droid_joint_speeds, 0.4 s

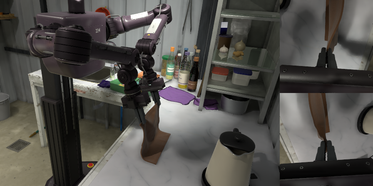R joints 101 29 -110 121 -72 -20 89, 440 -80 184, 36 1 -93, 93 1 36, 4. L joints 111 30 -121 125 -64 -17 92, 436 107 184, 36 1 -93, -93 -1 -36, 3. Torso joints 773. Camera 753 -802 676, -38 83 -42, 90 44 5

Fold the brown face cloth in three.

[-0.22, -0.08, -0.19, 0.07, 0.11, -0.09, 0.12, 1.00, -0.26, -0.09, -0.15, 0.06, 0.12, -0.12, 0.12, 1.00, -0.001]
